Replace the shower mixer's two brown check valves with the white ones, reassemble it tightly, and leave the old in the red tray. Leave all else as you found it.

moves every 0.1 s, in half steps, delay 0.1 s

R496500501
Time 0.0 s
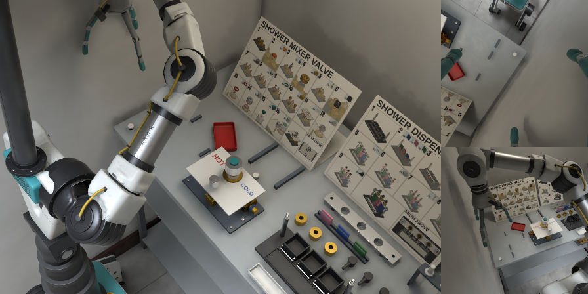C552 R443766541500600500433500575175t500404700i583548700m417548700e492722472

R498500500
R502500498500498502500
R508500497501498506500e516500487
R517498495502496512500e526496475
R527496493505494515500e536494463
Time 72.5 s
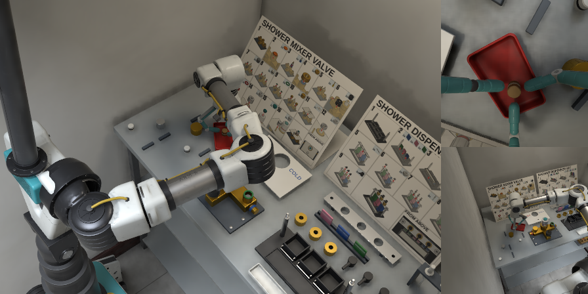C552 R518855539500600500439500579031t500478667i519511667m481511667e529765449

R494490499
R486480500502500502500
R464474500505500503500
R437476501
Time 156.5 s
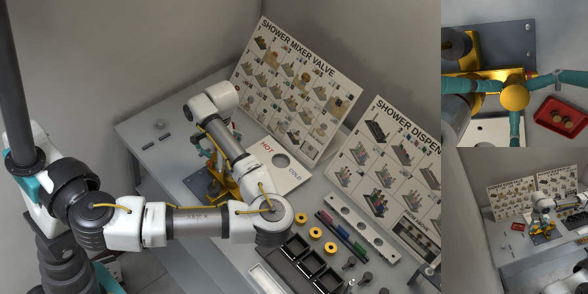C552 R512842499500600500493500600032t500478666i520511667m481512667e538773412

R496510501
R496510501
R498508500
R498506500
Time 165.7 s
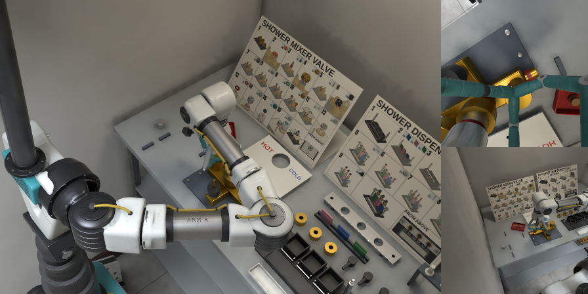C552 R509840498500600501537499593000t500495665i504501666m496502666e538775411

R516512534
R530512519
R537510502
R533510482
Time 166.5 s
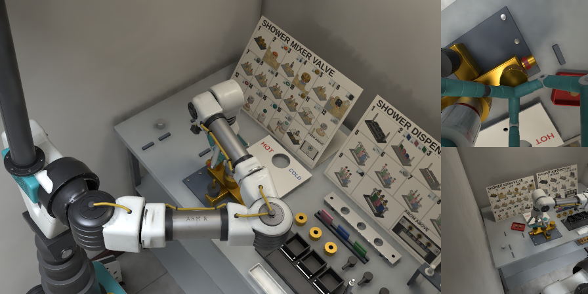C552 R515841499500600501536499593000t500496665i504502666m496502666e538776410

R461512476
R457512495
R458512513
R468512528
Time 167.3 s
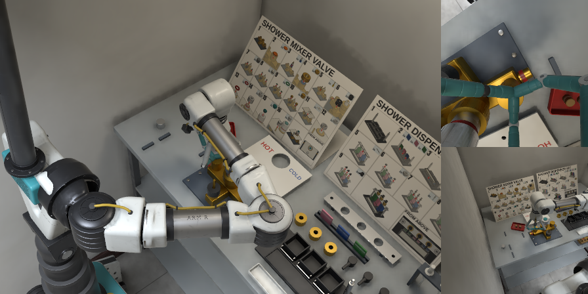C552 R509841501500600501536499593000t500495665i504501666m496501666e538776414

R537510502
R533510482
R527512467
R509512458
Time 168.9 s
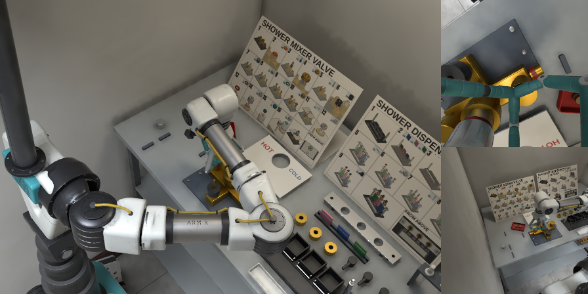C552 R510841496500600501537499593000t500495665i504501666m496502666e538777409

R480512536
R495512539
R510512537
R527512526
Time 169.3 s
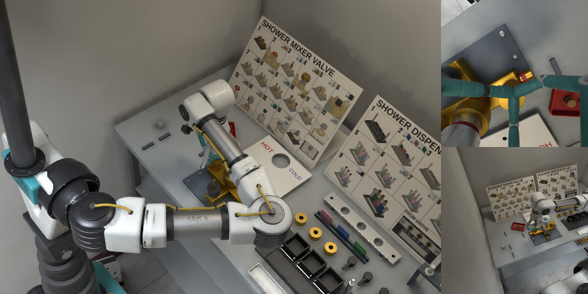C552 R509841501500600501536499593000t500495665i504501666m496501666e538777414

R536510510
R537510492
R532512474
R518512462
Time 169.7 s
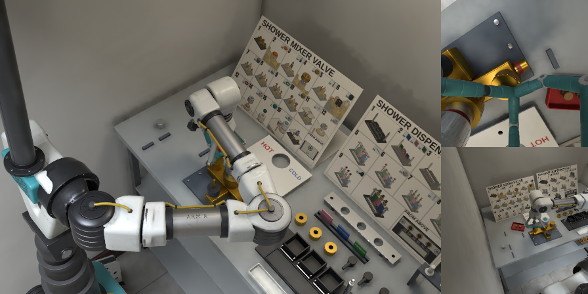C552 R513841503500600500536500593000t500495665i504501666m496502666e537777415

R501512457
R483512460
R466512469
R459512487
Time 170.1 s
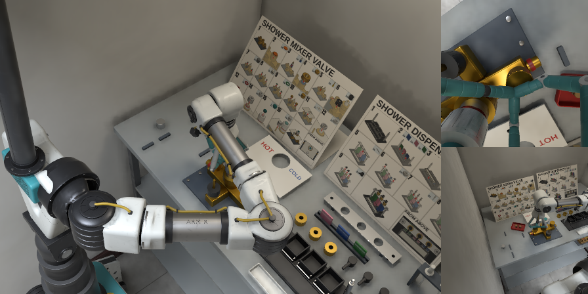C552 R514841497500600501537499593000t500496665i504502666m496502666e538777408

R456512505
R461512521
R474512535
R484512535
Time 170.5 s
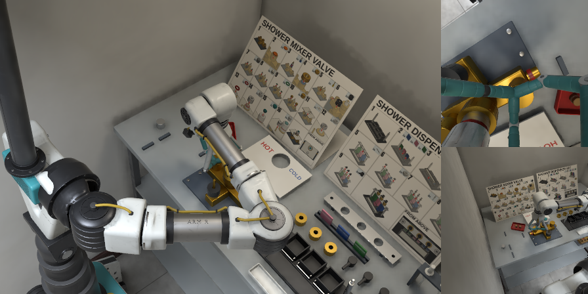C552 R509841498500600501537499593000t500495665i504501666m496502666e538778410

hold
R494512515
hold
hold
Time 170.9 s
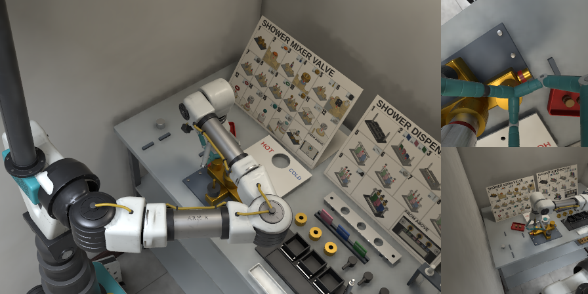C552 R509841501500600501537499593000t500495665i504501666m496501666e537778415

hold
R495500505
R496490503i482491489m518491489
R507488495t500505495i491496493m509496493
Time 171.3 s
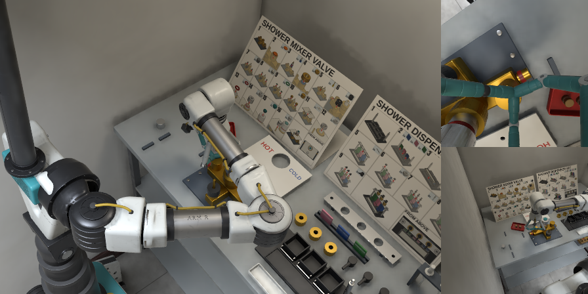C552 R509841502500600500536500593000t500495665i504501666m496501666e537778415

R520488484500498498500t500488500i508506499m492506499
R519494482500488498500t500477502i521513501m480513501
R512500488500476500500i521513503m479513503
R505504495500466500500t500486502i515509502
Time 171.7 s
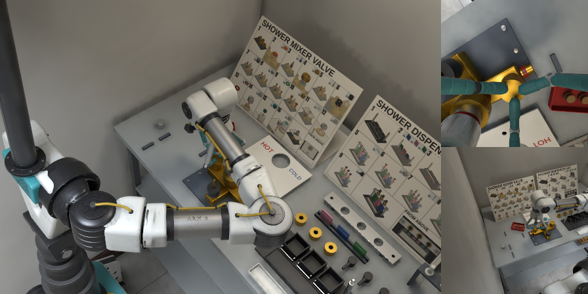C552 R511839500500600500532500595036t500475667i521512667m480512667e538777413

R500508498500460500500
R498514500500458500500
R496520501500458500500m499500500
R498524500500458498500
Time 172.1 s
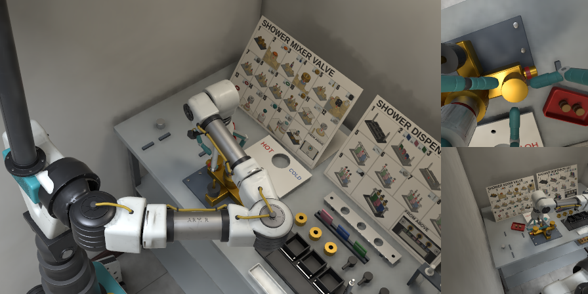C552 R512841499500600500510500599047t500470667i526515667m474515668e538778412

R498522500500462498500e499506496
R496518501500472500500
R496514501500484500500
hold
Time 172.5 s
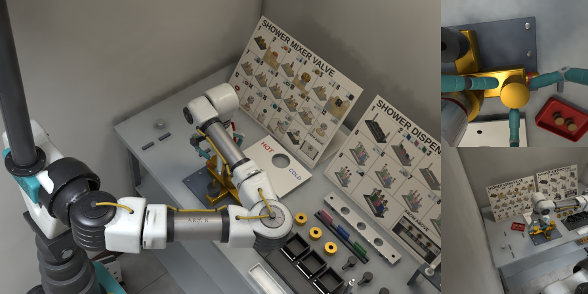C552 R512844500500600500493500600048t500470667i526515667m474515668e538779412

hold
hold
hold
Rt500503500i498499500m502499500
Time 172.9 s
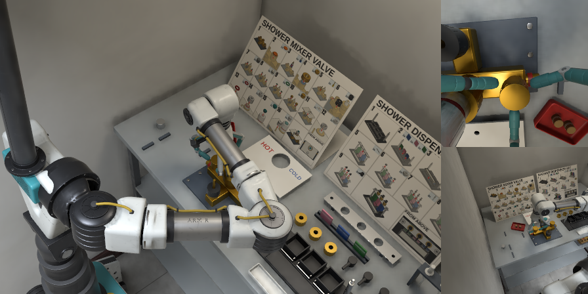C552 R512845499500600500492500600048t500470667i526515667m474515668e538779412

Rt500508500i493496500m507496500
Rt500504500i497498500m503499500
Rt500506497i493496497m507496497
Rt500512493i485491492m515491492
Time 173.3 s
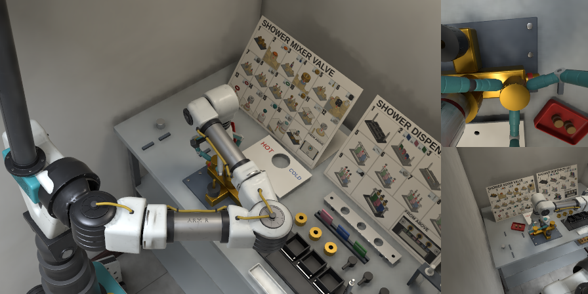C552 R512845499500600500492500600037t500475667i522513667m479513667e538779412

Rt500514492i483490491m516490491
R498498500500504500500t500513494i484491492m515491492
R498498500500520500500t500514493i483490491m516491491
R498498500500540500500
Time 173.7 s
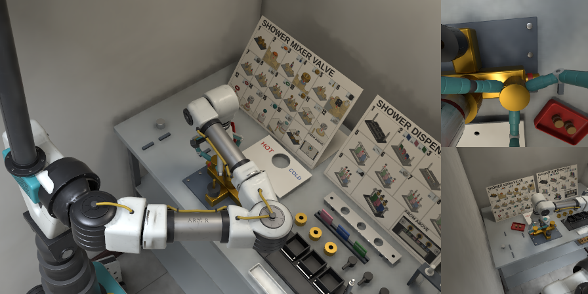C552 R512845499500600500495500600032t500478665i520512666m481511666e537780412

R498498500500556500500t500513494
R498498500500564500500
R498498500500568500500
R498498500500568500500
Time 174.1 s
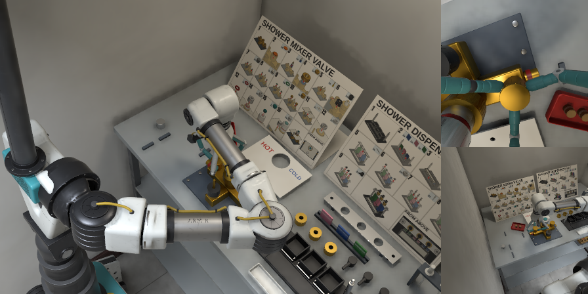C552 R512845499500600500526500597032t500478665i520511666m481511666e537780412

R496498501500562500500
R496498501500554500500t500515492i479490489m518489490
R496498501500548500500t500517491i477489487m520487488e500494498
R496498501500546500500t500519489i474488485m522485486
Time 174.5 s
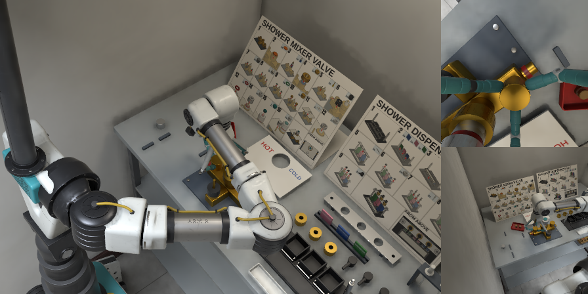C552 R512845499500600501555499584032t500478665i521510666m482512666e537781411

R496498501500546500500
R496498501498544500500
R496498501498532500500
R496498503498520498500
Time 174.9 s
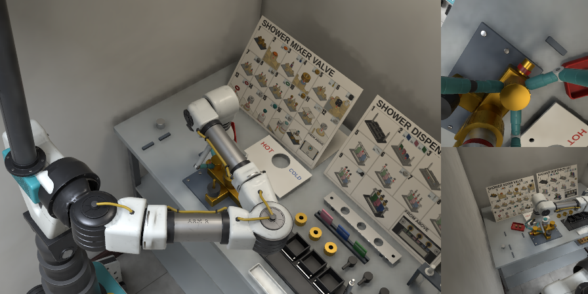C552 R512845499500600501571499571032t500478665i522510666m482513666e537780411

hold
Ri473490484m521484486
hold
hold
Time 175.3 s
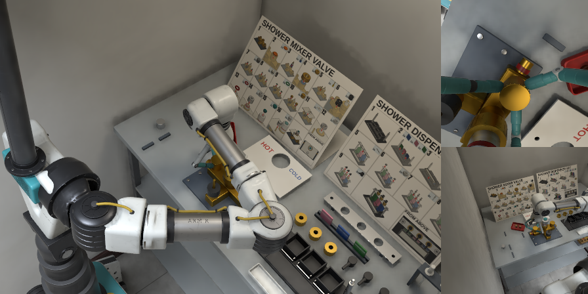C552 R512845499501600500575499567032t500478665i521510666m482513666e537780412

Rt500514493i479492489m516487490
Rt500505498i492497497m506495497
Rt500499500i500500501m500500501
Rt500499500i501501500m499501500
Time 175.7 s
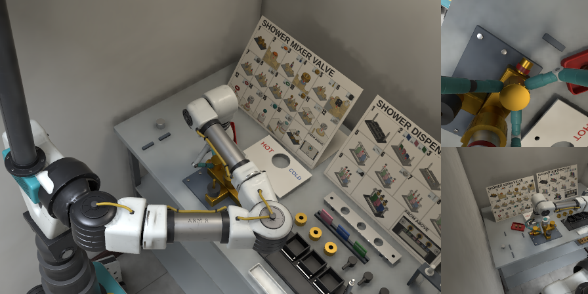C552 R512845499501600500575499566033t500477666i522509667m482513667e537780412

Rt500499500i502501500m498501500
Rt500499499i502502499
Rt500496501i504503500m495502500
Rt500494502i503503500
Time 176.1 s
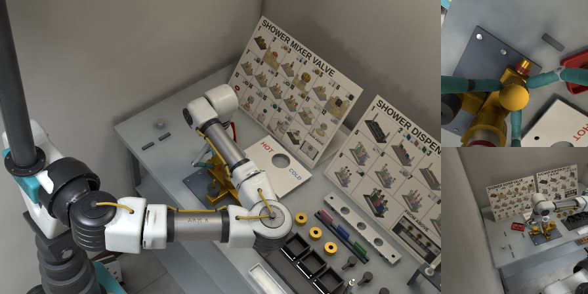C552 R512845500501600500575499566040t500474666i524511666m479515667e537780412

R498500498i502503501m495501501
Rt500498501
R498500498500494500500
R498500500500468500500i500501500m499499500
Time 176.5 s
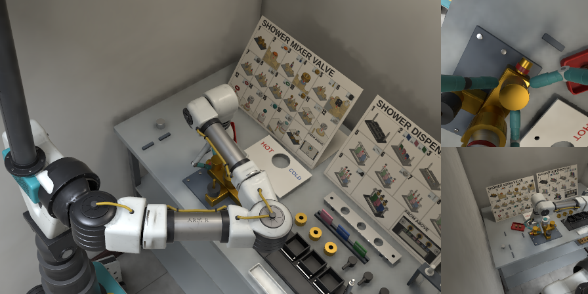C552 R512845499501600500575500566047t500469668i526514667m474516668e537780412

R496500501500440500500
R496500501500416500500
R496500501500408500500
R498498500500430500500
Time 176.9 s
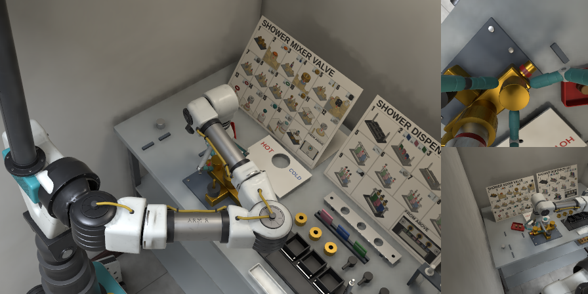C552 R512845500500600500551500586048t500470668i526515667m474515668e537780412

hold
hold
R498500500500494500500
hold
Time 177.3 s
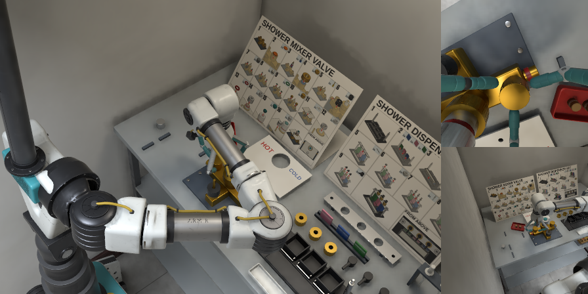C552 R512845500500600500529500596048t500470668i526515667m474515668e537780412

hold
hold
Rt500503500i498499500m503499500
Rt500508500i493496500m508496500
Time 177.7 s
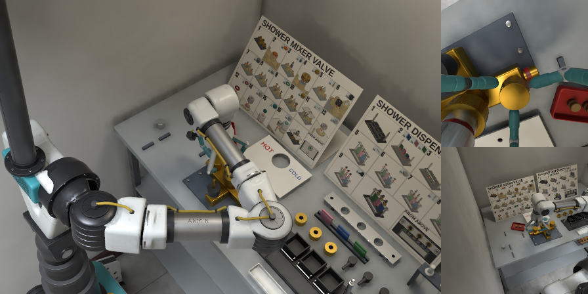C552 R512845500500600500528500596048t500470668i526515667m474515668e537780412

Rt500504500i497499500m503499500
Rt500506497i493496497m507496497
Rt500513492i485491492m514492492
Rt500516491i482489490m518490490
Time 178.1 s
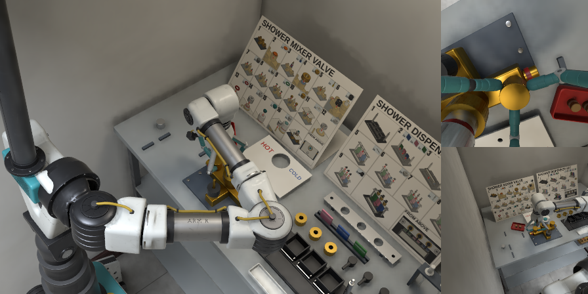C552 R512845499500600500528500596033t500477666i520512666m481511666e537780412

R496498501500504500500m515491492
R496498499500522500500
R496498501500540500500t500513493e500494500
R496498501500550500500t500514492i482490490m516490491
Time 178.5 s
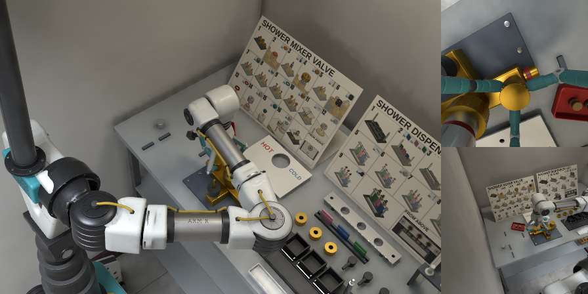C552 R512845499500600500536500593032t500477665i521511666m482512666e537780412

R496498501500552500500i481491490
R496498501500548500500t500516491i478491488m517486489
R496498501500546498500t500518491i475492487m519483487
R498498500500546498500t500518490i474493486m519481486
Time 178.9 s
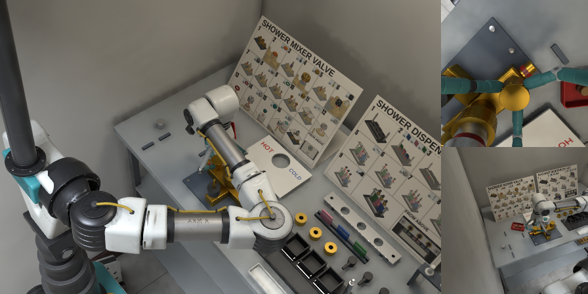C552 R512845500500600501559499580032t500478665i522507666m484516666e537780412

R498498500498544500500m518480486
R498498500498534500500i473496486m517478486
R498500500500498500500t500518491i472497486m515476486
Ri471499486m514474486
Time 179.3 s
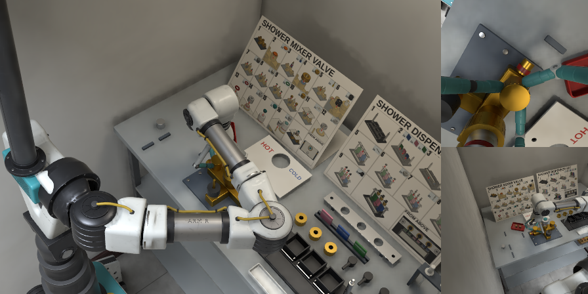C552 R512845499500600500571499570032t500478665i522505666m486518665e537780412

hold
Ri471500485m515474485
hold
Rt500516492i474496487m517478486
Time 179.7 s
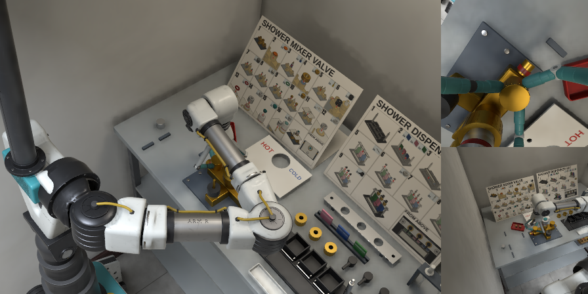C552 R512845500501600501566499575032t500478665i522506666m485517666e537781411

Rt500507496i488498495m508490495
R498498500500504498500t500499500i500500501m500500501
R496486501t500499500i501500500m499500500
R496466499501502496500t500499500i501501500m498501500
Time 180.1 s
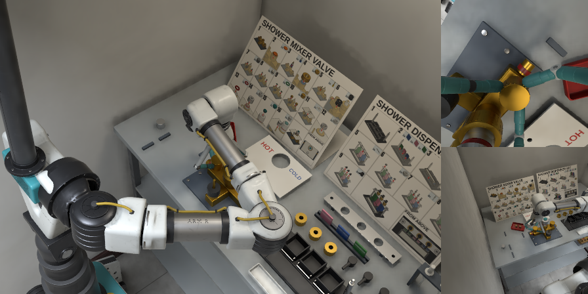C552 R512845499501600501567499574034t500477665i523505666m485517666e537780411

R498438500503492495500t500498500i501502500m498501500
R500410502501476496500t500497501i503502500m497502500
R507398503500464498500t500495502i503506500m493500500
R513396504498454498500i502506501m493498501
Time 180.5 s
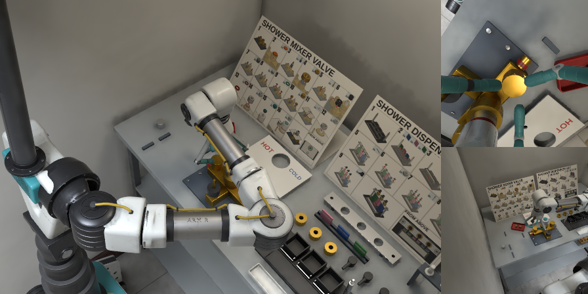C552 R512835500503600502562496578040t500474666i525507666m482519666e538777412

R521406505498452498500i500506501m494497501
R527418505498450498500e498460502
R534436508498450500500t500499500e498460498
R540450509498450500500i500501500m499499500e497456494
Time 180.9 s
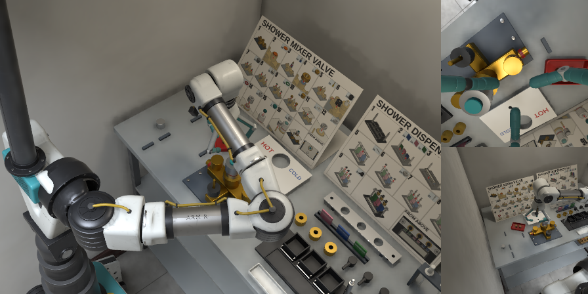C552 R517820501503600502537497593046t500471667i526514667m475516667e537768413

R546464510498450498500e497464494
R551476512498450498500e498478498
R555488513498448498500
R559500514500448498500
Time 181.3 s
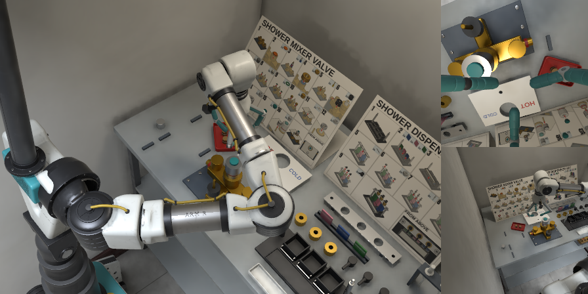C552 R525815502502600502510498599047t500470667i526515667m474515667e537763413

R561512514500448498500
R563520514500450498500
R564528515500450498500
R564532515499450496500
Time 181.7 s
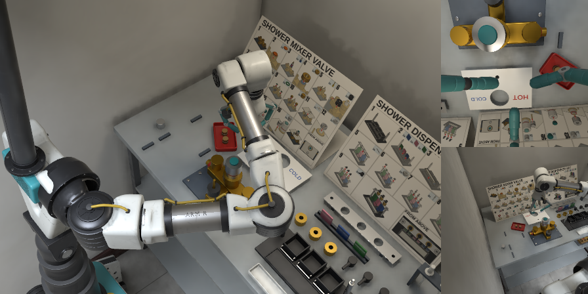C552 R534817504502600502486498599047t500470667i526515667m474515667e537765413

R564538515499450496500
R561542514497450496500
R561546514498450498500
R559548514498448498500
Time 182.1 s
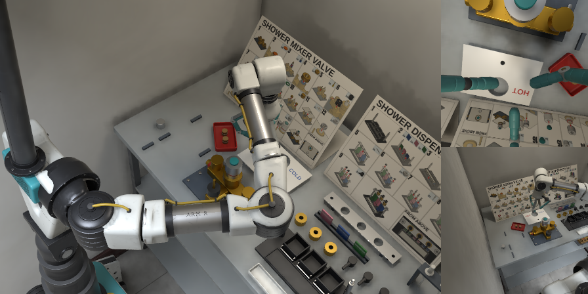C552 R544823506503600502460499591047t500470667i526515667m474515667e537769415

R555550513500448498500
R553548511499448496500e500518510
R546546510499450496500e499516508
R542544509500450498500
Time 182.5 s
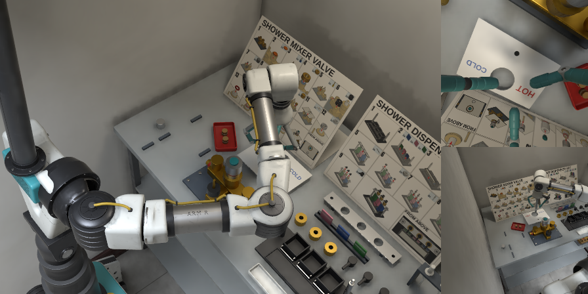C552 R554832509502600502433500574047t500470667i526515667m474515667e537773417

R536540508500450498500
R530536507500450498500
R523530506500450498500
R515524504500450498500
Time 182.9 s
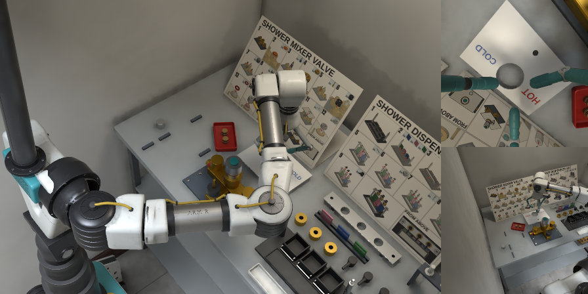C552 R560838510502600502415501553047t500470667i526515667m474515667e537775419

R509516503500460498500
hold
hold
hold
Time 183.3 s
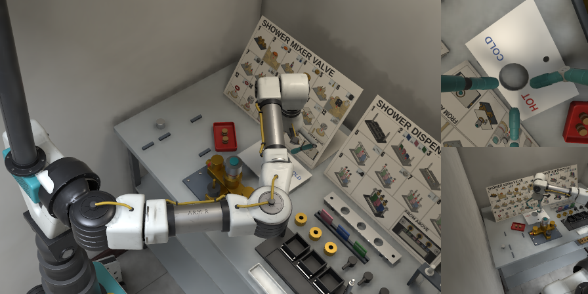C552 R561840510503600502408502538047t500470667i526515667m474515667e537776419

hold
hold
Rt500498502i501501502m499501502
Rt500483513i514508512m486508512
